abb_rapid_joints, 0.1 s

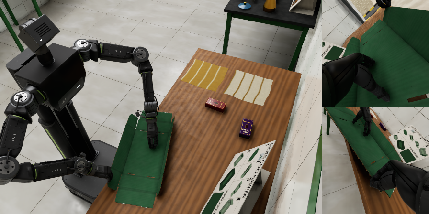R joints 82 66 -124 118 28 -27 54, 422 -222 854, 0 0 -100, 82 58 0, 0, tips 12 34 105, 17 41 105, 4 38 103, -11 42 102, -24 44 92. L joints 72 37 -111 88 81 -22 -9, 506 89 815, 0 1 -100, -47 88 1, 81, tips 12 11 103, 18 -89 104, 4 -88 105, -11 -90 102, -24 -88 86. Torso joints 780. Base. Camera 1017 -612 2075, -34 56 -75, 89 45 -7
T_ROB_R: MoveAbsJ [82.0,65.9,-124.2,118.1,28.4,-26.6,54.0], vmax, fine, tool0;
T_ROB_R: g_MoveTo 0.0;
T_ROB_R: Set_thumb [12.3,34.4,104.7];
T_ROB_R: Set_index [17.3,40.7,105.0];
T_ROB_R: Set_middle [3.8,37.8,103.4];
T_ROB_R: Set_ring [-10.6,42.5,102.1];
T_ROB_R: Set_little [-23.6,43.9,92.0];
T_ROB_L: MoveAbsJ [72.1,36.8,-110.7,87.6,80.7,-22.2,-9.0], vmax, fine, tool0;
T_ROB_L: g_MoveTo 80.6;
T_ROB_L: Set_thumb [12.2,10.8,103.1];
T_ROB_L: Set_index [17.7,-89.3,104.1];
T_ROB_L: Set_middle [4.2,-88.0,105.1];
T_ROB_L: Set_ring [-10.5,-90.1,102.1];
T_ROB_L: Set_little [-23.6,-87.9,85.7];
Set_torso [780.3];
Set_base [0.0,0.0,0.0];

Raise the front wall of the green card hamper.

T_ROB_R: MoveAbsJ [85.0,60.8,-124.9,114.2,33.1,-26.2,53.6], vmax, fine, tool0;
T_ROB_R: Set_thumb [13.2,40.4,102.7];
T_ROB_R: Set_index [17.3,38.7,104.0];
T_ROB_R: Set_middle [3.8,39.8,104.4];
T_ROB_R: Set_ring [-9.8,41.3,102.0];
T_ROB_R: Set_little [-22.7,44.7,91.9];
T_ROB_L: MoveAbsJ [72.1,36.3,-110.9,87.1,81.6,-23.0,-9.5], vmax, fine, tool0;
T_ROB_L: Set_thumb [12.2,10.9,103.1];
T_ROB_L: Set_index [17.7,-89.0,104.3];
T_ROB_L: Set_middle [5.8,-86.1,106.4];
Set_torso [779.0];
